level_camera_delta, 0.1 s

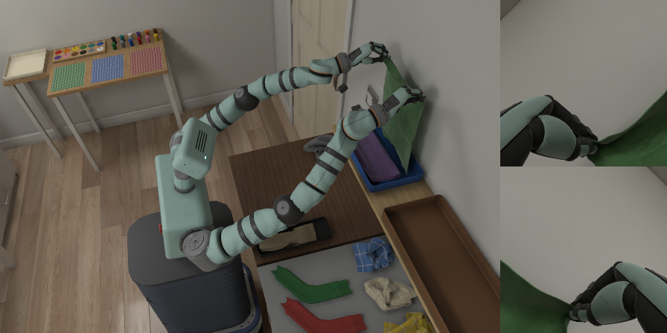R 395 786 870, 88 37 30, 36 -93 8, 0, tips 13 35 105, 17 42 105, 4 40 106. L 348 788 1069, 92 37 12, -36 93 -8, 0, tips 12 -35 105, 17 -42 105, 3 -38 105. Base. Camera 2262, -7 76 64, 100 9 0

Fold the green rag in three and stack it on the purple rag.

R500499500t502524489i500486494m500492495 L499500500t503477490i499515493m501507496 B500500500
